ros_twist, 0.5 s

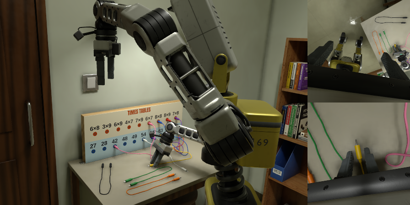R 265 -458 15, 41 23 -88, 49 -87 0, 25. L 401 -42 523, 0 0 -100, 0 -100 0, 110. Base. Camera 176 805 668, 8 -97 -25, -100 -9 3

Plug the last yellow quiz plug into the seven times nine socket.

right_twist: {linear: {x: 0.001, y: 0.000, z: -0.001}, angular: {x: 0.00, y: 0.01, z: 0.00}}
right_gripper: {position: 0.000}
left_twist: {linear: {x: 0.000, y: 0.000, z: 0.000}, angular: {x: 0.00, y: 0.00, z: 0.00}}
left_gripper: {position: 0.110}
cmd_vel: {linear: {x: 0.000, y: 0.000}, angular: {z: 0.000}}
